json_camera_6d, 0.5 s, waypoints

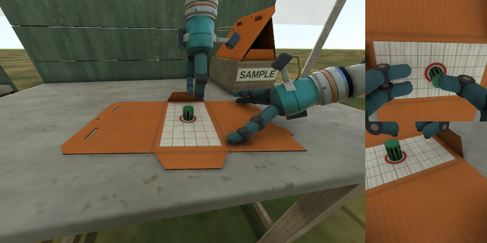R 118 -18 301, -78 25 58, 40 -51 76, 126, tips 0 -102 125, 12 102 129, -12 103 128. L 32 -58 291, -1 92 39, 2 39 -92, 29, tips 0 22 129, 12 -25 132, -12 -23 131. Base. Head 0 32. Camera 968, 0 -85 -52
{"right": {"position": [0.118, -0.018, 0.301], "rotation": [-0.487, -0.821, -0.298, 0.401, -0.514, 0.759], "gripper": 0.126, "thumb": [0.000, -0.102, 0.125], "index": [0.012, 0.102, 0.129], "middle": [-0.012, 0.103, 0.128]}, "left": {"position": [0.032, -0.058, 0.291], "rotation": [1.000, 0.006, 0.023, 0.019, 0.394, -0.919], "gripper": 0.029, "thumb": [0.000, 0.022, 0.129], "index": [0.012, -0.025, 0.132], "middle": [-0.012, -0.023, 0.131]}, "base": [0.000, 0.000, 0.000], "head": [-0.001, 0.550]}

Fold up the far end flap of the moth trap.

{"right": {"position": [0.119, -0.009, 0.309], "rotation": [-0.490, -0.821, -0.293, 0.414, -0.515, 0.751], "gripper": 0.126, "thumb": [0.000, -0.096, 0.129], "index": [0.012, 0.102, 0.129], "middle": [-0.012, 0.102, 0.129]}, "left": {"position": [0.034, 0.006, 0.188], "rotation": [1.000, -0.001, 0.022, 0.018, 0.567, -0.823], "gripper": 0.026, "thumb": [0.000, 0.022, 0.130], "index": [0.012, -0.021, 0.130], "middle": [-0.012, -0.021, 0.131]}, "base": [0.000, 0.000, 0.000], "head": [-0.001, 0.550]}
